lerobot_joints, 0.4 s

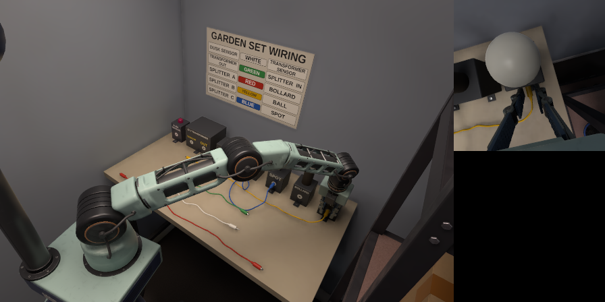R joints 45 69 -8 41 19 59 -44, 560 -530 59, 25 -6 -97, -21 -98 0, 27. Torso joints 345. Base. Camera -257 -420 857, 74 29 -60, 40 -91 6
{"j1.pos": 45.5, "j2.pos": 69.2, "j3.pos": -8.1, "j4.pos": 41.0, "j5.pos": 19.0, "j6.pos": 58.8, "j7.pos": -43.6, "grip.pos": 19, "t1.pos": 344.8, "forward.pos": 0.0, "left.pos": 0.0, "turn_left.pos": 0.0}

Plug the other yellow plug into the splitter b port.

{"j1.pos": 45.5, "j2.pos": 67.4, "j3.pos": -7.9, "j4.pos": 43.1, "j5.pos": 18.9, "j6.pos": 58.7, "j7.pos": -44.4, "grip.pos": 23, "t1.pos": 344.8, "forward.pos": 0.1, "left.pos": 0.0, "turn_left.pos": 0.0}
